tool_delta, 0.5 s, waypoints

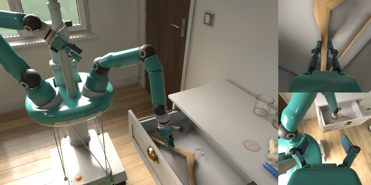R -270 375 913, 74 67 11, 20 -6 -98, 96. L 167 862 816, 28 94 -20, -57 -1 -82, 19. Camera 1495, 0 53 85, 100 1 0

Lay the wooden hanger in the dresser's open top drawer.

R500500500 L496499514499501501482
